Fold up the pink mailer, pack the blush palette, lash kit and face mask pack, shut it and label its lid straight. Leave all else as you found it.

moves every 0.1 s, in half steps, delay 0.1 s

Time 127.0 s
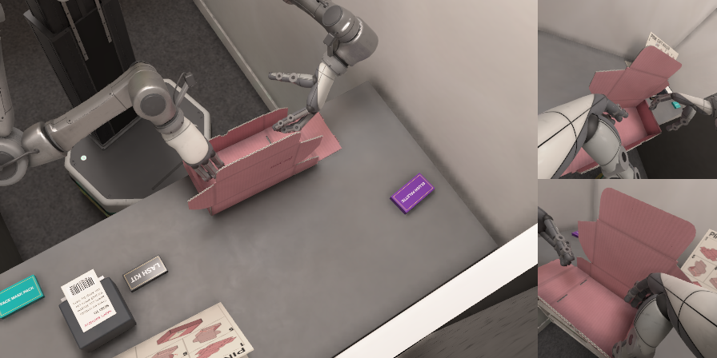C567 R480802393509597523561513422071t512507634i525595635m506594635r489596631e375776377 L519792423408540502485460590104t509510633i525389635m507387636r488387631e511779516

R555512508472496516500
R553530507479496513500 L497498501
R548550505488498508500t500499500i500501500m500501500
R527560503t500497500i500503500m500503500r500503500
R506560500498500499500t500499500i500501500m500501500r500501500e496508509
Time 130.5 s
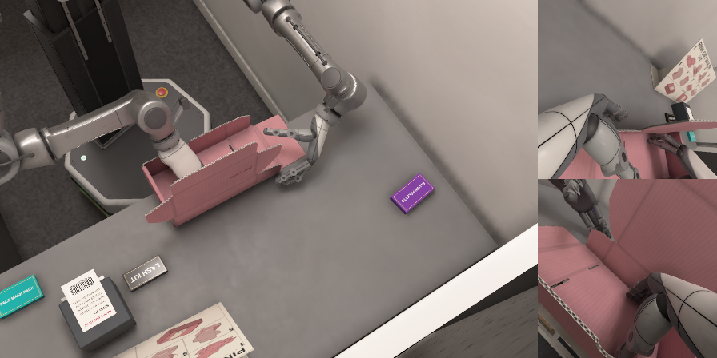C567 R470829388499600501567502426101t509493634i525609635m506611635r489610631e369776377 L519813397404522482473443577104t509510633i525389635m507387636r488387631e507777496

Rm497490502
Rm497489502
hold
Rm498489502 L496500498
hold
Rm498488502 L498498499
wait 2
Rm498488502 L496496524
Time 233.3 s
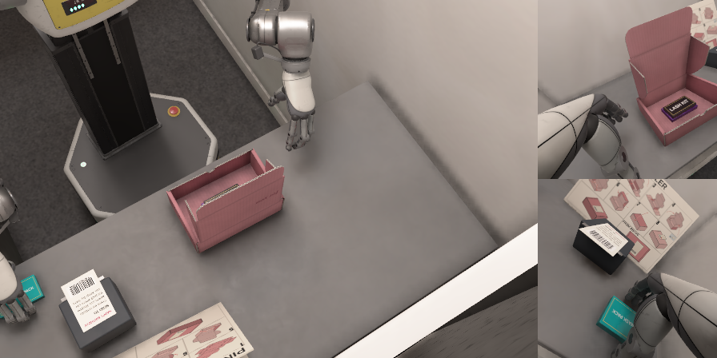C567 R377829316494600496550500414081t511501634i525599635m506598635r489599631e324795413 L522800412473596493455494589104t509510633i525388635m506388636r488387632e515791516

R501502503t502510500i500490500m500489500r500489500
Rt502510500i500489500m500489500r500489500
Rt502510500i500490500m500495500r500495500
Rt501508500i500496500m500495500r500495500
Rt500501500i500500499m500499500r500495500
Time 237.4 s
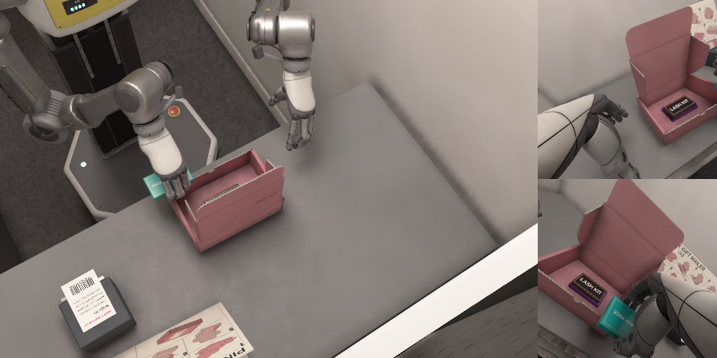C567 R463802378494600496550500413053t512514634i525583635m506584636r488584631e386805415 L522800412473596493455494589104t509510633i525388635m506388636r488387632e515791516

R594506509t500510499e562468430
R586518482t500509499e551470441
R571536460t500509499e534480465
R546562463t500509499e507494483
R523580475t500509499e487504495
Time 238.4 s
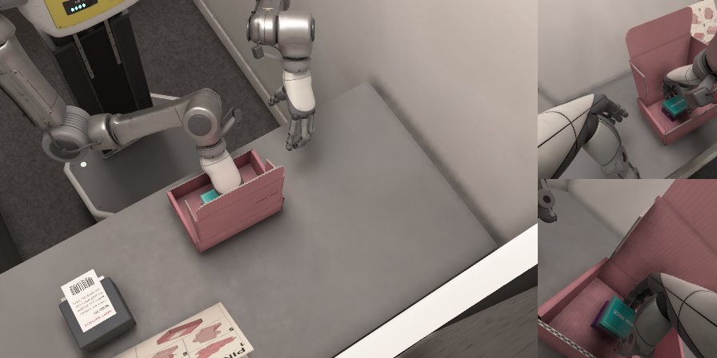C567 R492820375494600496550500414053t513514634i525583635m506584636r488584631e399799402 L522800412473596493455494589104t509510633i525388635m506388636r488387632e515791516

Rt500499500i500501500m500501500r500501500
hold
Ri500501500m500501500r500502500
Rt500499500i500501500m500501500r500502500
Rt500497500i500503500m500503500r500504500
Rt499493500i500508500m500509500r500508500
Rt499492500i500511500m500511500r500510500
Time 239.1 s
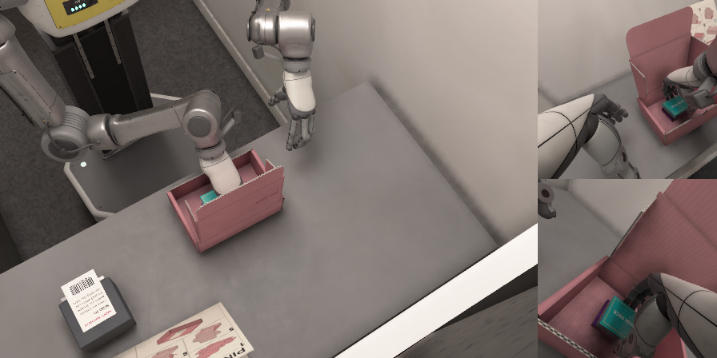C567 R492821374494600496550500414060t512510634i525586635m506587636r488588631e398799402 L522800412473596493455494589104t509510633i525388635m506388636r488387632e515791516

Rt499493500i500511500m500510500r500510500
Rt500497500
hold
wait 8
R496498498
hold
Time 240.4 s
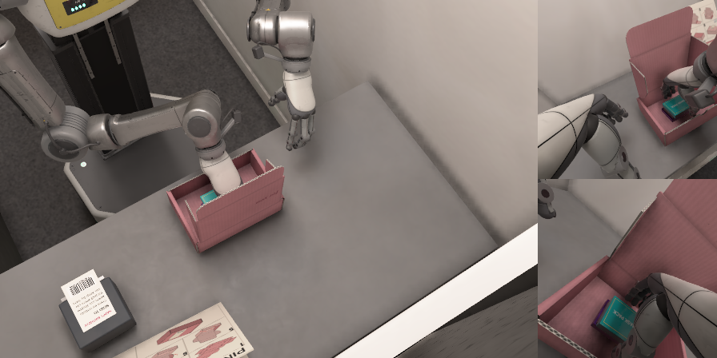C567 R492821374494600496550500414079t511503634i525599635m506598636r488599631e398799402 L522800412473596493455494589104t509510633i525388635m506388636r488387632e515791516

R496498500
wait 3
R498500499 L497500501
Re498486499 Le494488504
R497500501e494476500 Le489480506
Re493470501 Le486474507
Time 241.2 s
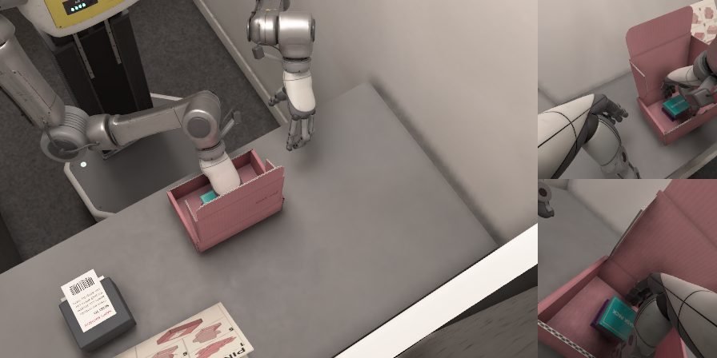C567 R492821374494600496550500414079t511503634i525599635m506598636r488599631e398798402 L523800412473596493455494589104t509510633i525388635m506388636r488387632e514790517

R496500500e492470503 Le484474508
Re492468503 Le484472508
Re493468501 Le484472506
Re495472502 Le487474505
R496498500e497478501 L497498501e490480502
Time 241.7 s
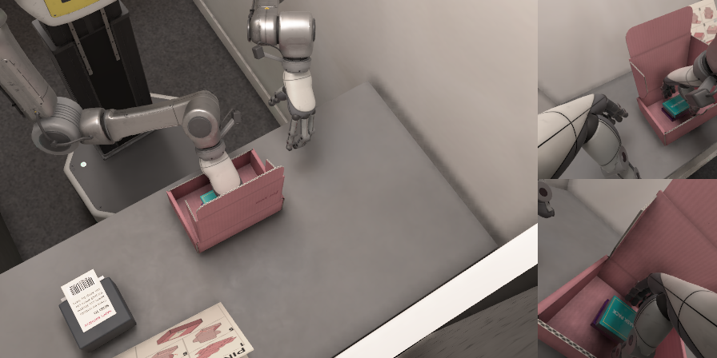C567 R492821374494600496550500414079t511503634i525599635m506598636r488599631e395790403 L523800412473596493455494589104t509510633i525388635m506388636r488387632e510783519

R497496501e500486500 L497496501e496488500
Le499494497
hold
hold
R496494498 L500498496499502502500
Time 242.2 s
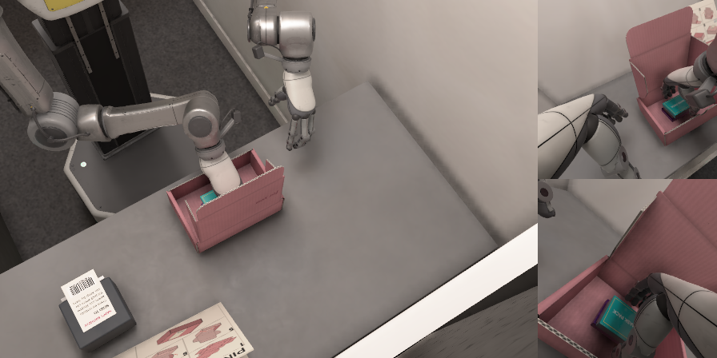C567 R492821374494600496550500414079t511503634i525599635m506598636r488599631e395786403 L523800412473596493455494589104t509510633i525388635m506388636r488387632e508780520

R496474498 L511502474498506514500
R497450501m500501499 L524506454495508526500
R494430508495500496500 L529506441493508532500
R487422516488500493500m500501500 L528508438492510534500
R481428520479500487500e486504496 L525508439492510534500
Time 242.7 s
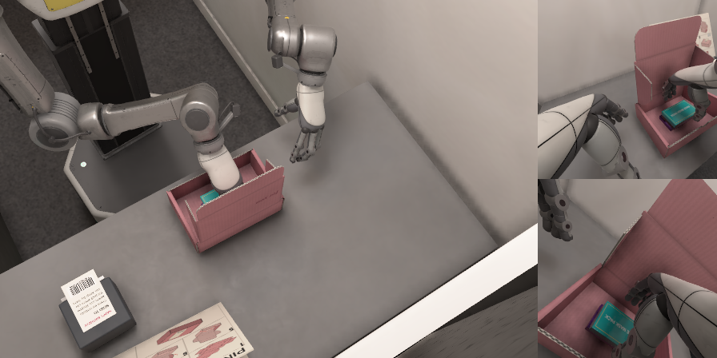C567 R491812374495600495550498414080t511503634i525599635m506599635r488599631e396786403 L526801403457590492461489591104t509510633i525388635m506388636r488387632e515778512

R479438519473498482500 L521508439493508532500
R479444519469498481500 L513510438493508532500
R477448519469498481500 L502516438494508530500
R477450519469498481500 L484522439493508527500
R479448515469500481500e471500486 L463526443495506522500
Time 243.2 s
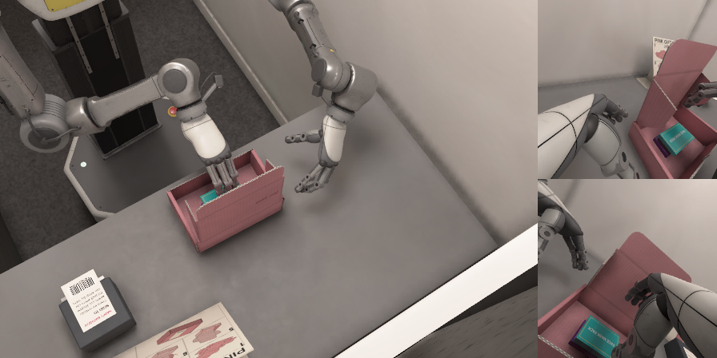C567 R487795379511595471549469418080t511503634i525599635m506599636r488599631e388788402 L530804386430571493474484595104t509510633i525388635m506388636r488387632e522774494

R484448508469500481500e479496478 L439526449497502512500
R489448500467498480500e483496473 L425524458
R496450490468498478500e488494467 L442522484
R503452482470498479500e494488463 L470520509
R512458477469498481500e497484460 L489522515
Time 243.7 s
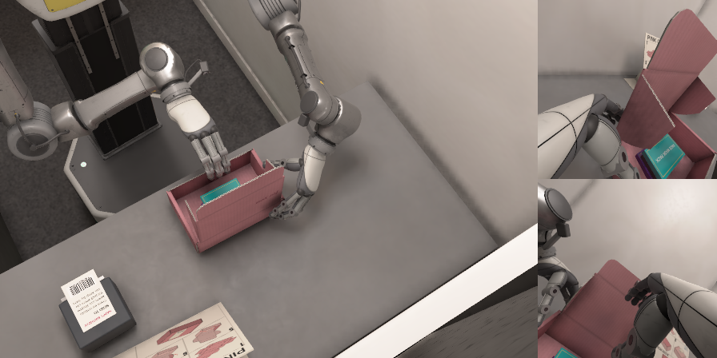C567 R484780378528578445540438433080t511503634i525599635m506599636r488599631e382787397 L516811375423563494479484596104t509510633i525388635m506388636r488387632e515778484

R516462472467498480500e501484457 L495522511
R518466468468498478500e504482454 L496514505
R518472462470498479500e507478453
R520480458469498481500 L496510505
R523488455471498481500
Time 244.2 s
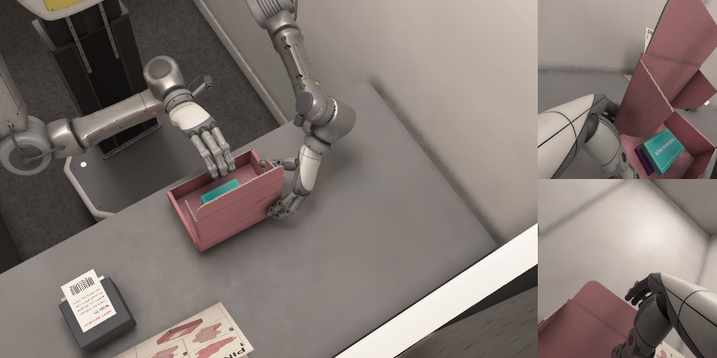C567 R490769369542552426527415455080t511503634i525599635m506599636r488599631e383783385 L515814376423563494479483596104t509511633i525388635m506388636r488387632e514778485

R532510444479500487500
R535530437492500494500 Lt500498501
R521524459
R505508487 Lt500497501
hold
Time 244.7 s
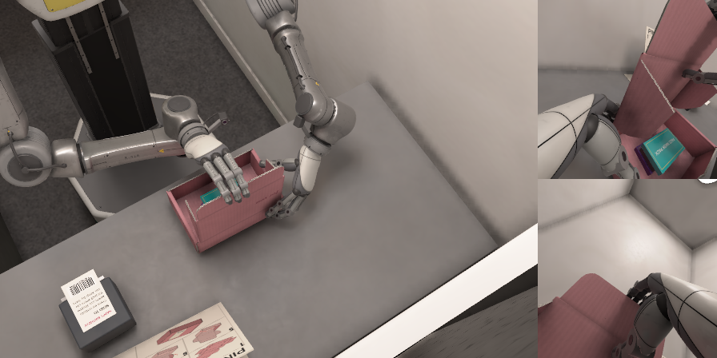C567 R498771355546536419518407469080t511503634i525599635m506599636r488599631e386778378 L515814376423563495479482596104t509511633i525388635m506388636r488387632e514778485

hold
hold
hold
R500500500
R502500501
R501498503
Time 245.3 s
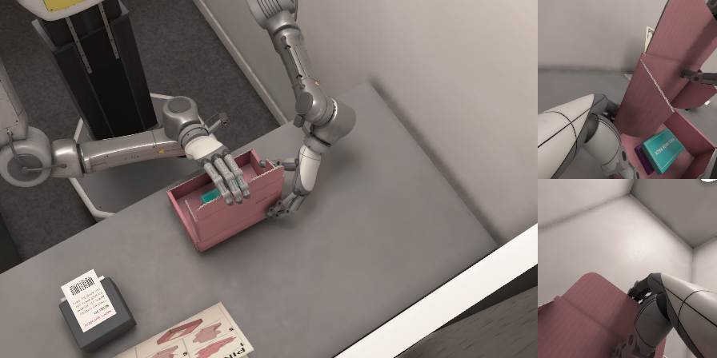C567 R498772355547536419518407469080t511503634i525599635m506599636r488599631e386778378 L515814376423563495479482596104t509511633i525388635m506388636r488387632e514778485

Re505496493 Lt500497501
hold
hold
R498510499
R498518499498498499500
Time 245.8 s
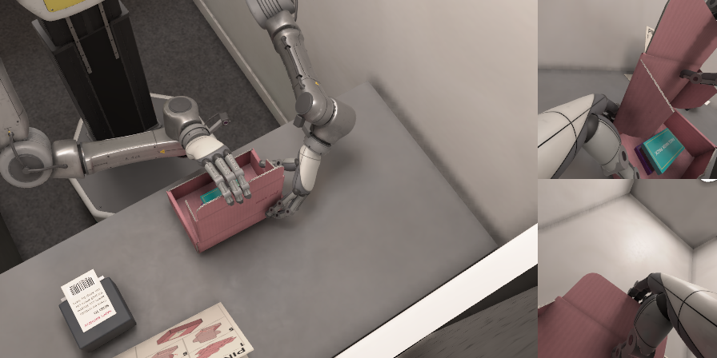C567 R498772355547536419518407469080t511503634i525599635m506599636r488599631e386778377 L515814376423563495479482596104t509511633i525388635m506388636r488387632e514779485

R496514505490498494500
R494508510483498489500 Lt500496501
R492506514479500487500
R489506515479500487500
R489508517484500491500
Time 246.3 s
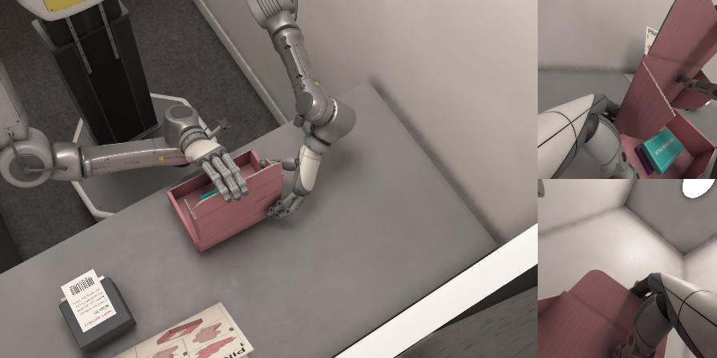C567 R497774357549524416512403480080t511503634i525600635m506599636r488599631e387778377 L515814376423563495479482596104t509511633i525388635m506388636r488387632e514778485

R488512519490500494500i500498501
R487516521
R485520520i500495501
R485526520503500503500i500491501
R485532520506500507500i499488502
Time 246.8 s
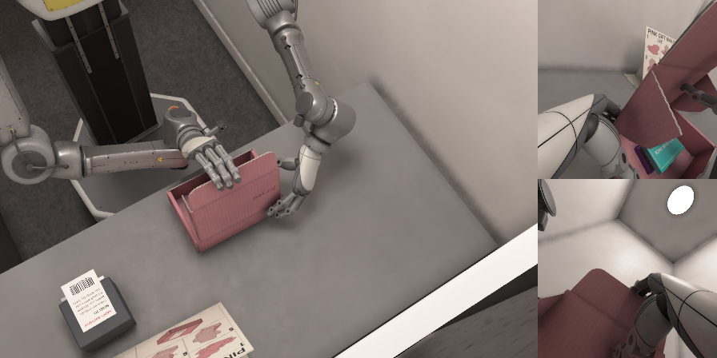C567 R494777362551514415506401488084t511503634i525607634m506599636r488601631e386779380 L515814377423563495479482596104t509510633i525388635m506388636r488387632e514778485

R486540518510500508500i499484503
R489548515513500510500i499481503r501494501
R492550510514502508500i499480503r501494501e492510518
R494542510512502507500t500502500i500493501m500498500r500498500
R497526512510500506500i500498500m500499500r499500500
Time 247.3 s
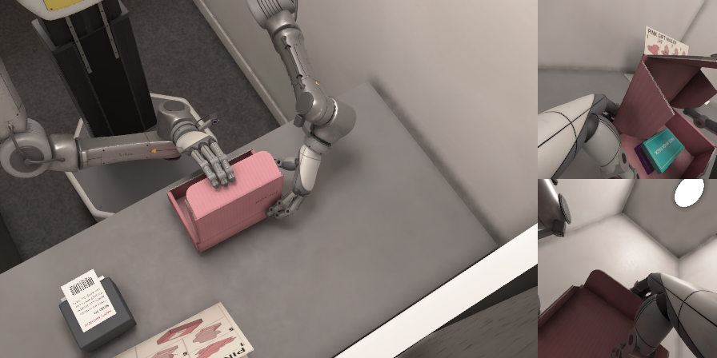C567 R490786368550524416512403479080t511503634i524598635m506600636r489599631e383783385 L515814376423563495479482596104t509511633i525388635m506388636r488387632e514778484

R501516509510500506500t500507500i500495500
R504518502510500506500t500508501i500493501m500496500r500499500
R504524495510500508500t500508501 Lt501495501
R506528490511500509500t499503500i501493501
R509528484513500510500t499500500
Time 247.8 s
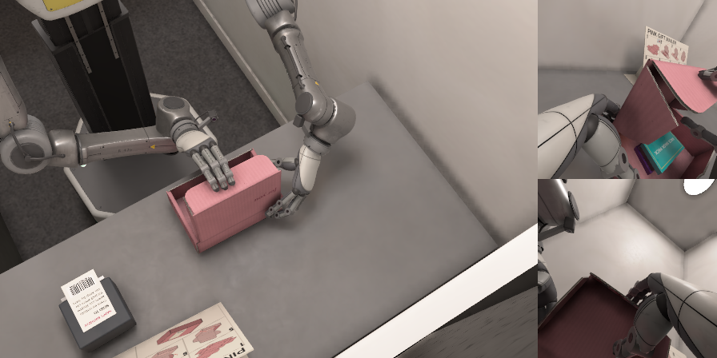C567 R490792369548532418516405472074t512511635i524601635m506602635r488600631e382784388 L515814377423563495479482596104t509511633i525388635m506388636r488387632e514778485

R512526481515498511500t499499500m501494500r500499500
R512518477517500511500t499501500i500492500m501493500
R512512477516500509500t499503500r500499500 Lt501494502
R510508480512500507500t499504499i500495500m500494500r500499500 Lt501493502
R506504485508500506500t500504499i500495500m500494500r500499500 Lt501493501
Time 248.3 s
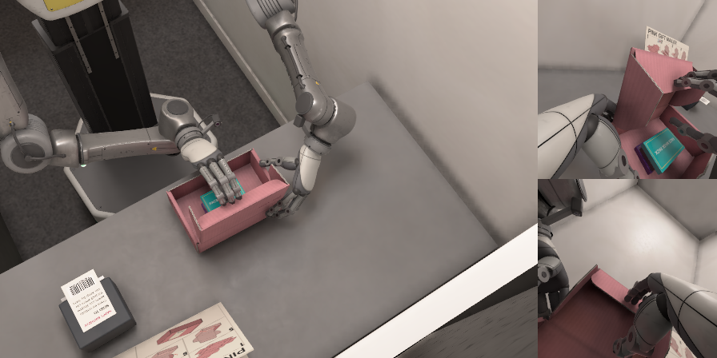C567 R493797365545545423523411461069t512512635i525595635m507600635r488599631e382784388 L515814377423563495479482596104t509511632i525387635m506388636r488387632e514778485

Rt499503499m500494500r500499500 Lt501494501
R499502497504500502500t499499500i500499500 Lt501495501
R494502504506500502500t499496500i500501500r500497500
R483488525514500508500t498490500i500506500m500501500r500499500
R471470542524500514500t499495500i500501500m500497500r500496500e475512518 Li500502501
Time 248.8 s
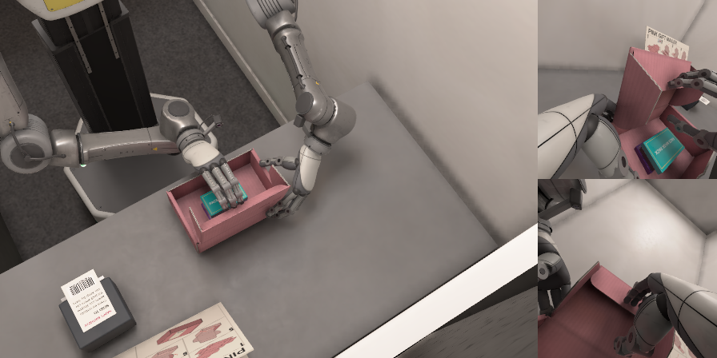C567 R494798364544550425525413457063t513514634i525592635m507596635r488597631e382784388 L515814377423563495479482596104t509511632i525387635m506388636r488387632e514778485

R471454544530500517500t499494500i500503500m500500501r500501500e480510522
R478442536531500519500e496510524 Li500501500
R486436522531500519500t499494500i500505500m499504500r500505500e516506524 Li500499500
R497440507530500517500t499492500i500508500m499509500r500508500e532502518
R509448489524500514500t499492500i500508500m500509500r500508500e544494503 Li500496499
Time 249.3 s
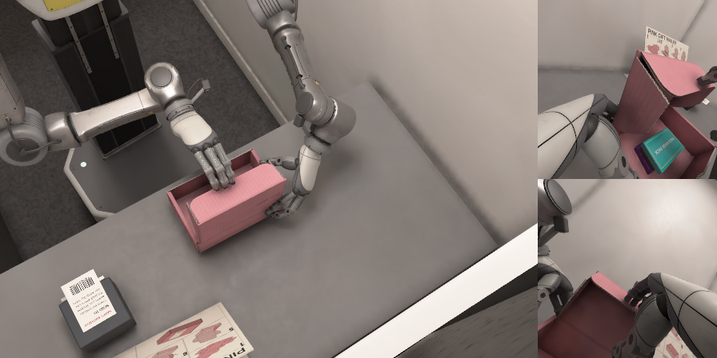C567 R487786374534574442538433436075t511505634i525596636m507596636r488597631e379787394 L515814377423563495479482596104t509511632i525391636m506388636r488387632e514778485

R521456472519500512500m500505500e552488489 Li500497499
R529468458516502509500e553484483
R533482453516502509500e547482481
R529504456516500509500
R524526464516500509500 Li500501500
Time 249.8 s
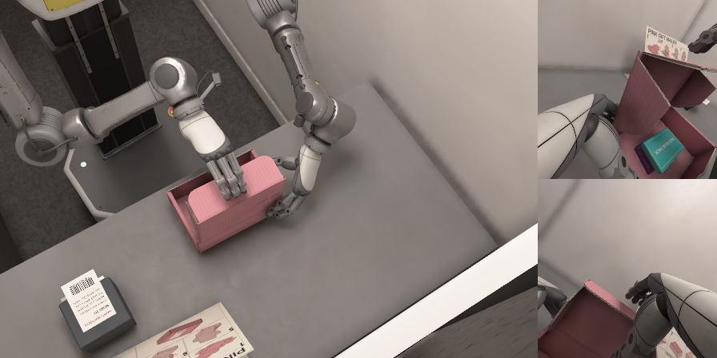C567 R493777367525587458544452425091t510497634i525604636m506605636r488605631e392784392 L515814377423563495479482596104t509511632i525387635m506388636r488387632e514778485

R514544476516500509500e511484470
R505548487514500508500e501486466
R500532494508500506500e499494482
R498510499
hold
